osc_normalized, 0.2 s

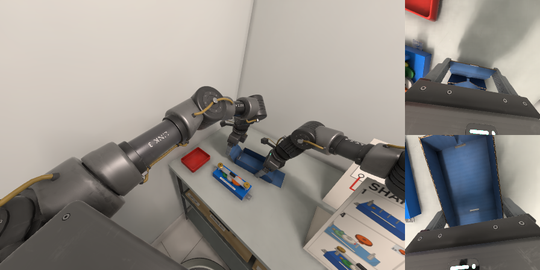R 622 -73 865, 7 31 -95, 97 -22 0, 103. L 661 92 907, 3 12 -99, 97 -22 0, 95. Base. Camera 127 34 1436, 69 31 -65, 40 -91 0

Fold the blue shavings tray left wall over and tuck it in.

[0.000, 0.000, 0.000, 0.000, 0.000, 0.000, -0.83, -0.023, -0.091, 0.056, -0.026, 0.010, -0.003, -0.63, 0.000, 0.000, 0.000]
